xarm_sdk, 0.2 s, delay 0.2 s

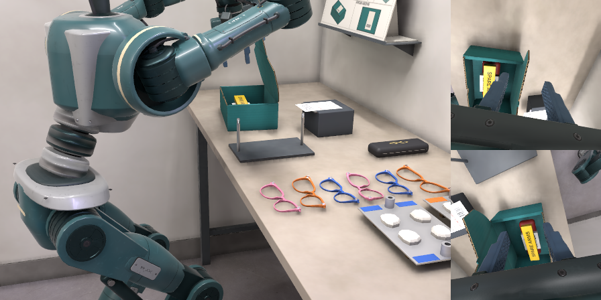R 409 3 215, 13 -2 -99, -85 51 -12, 52. L 635 202 227, 14 -22 -97, 83 -50 23, 52. Base. Camera -430 -1098 484, 55 75 -36, 81 -59 -1
right.set_servo_cartesian([409.4, 2.6, 215.2, -173.1, 2.9, -120.8])
right.set_gripper_position(399)
left.set_servo_cartesian([634.6, 202.1, 227.4, 166.3, 6.5, 57.5])
left.set_gripper_position(399)
base.move(0.0, 0.0, 0.0)

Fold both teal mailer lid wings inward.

right.set_servo_cartesian([458.7, -50.2, 239.1, -167.0, 4.9, -119.7])
left.set_servo_cartesian([635.1, 202.5, 227.2, 166.0, 6.5, 57.6])
base.move(0.0, -0.2, 0.0)
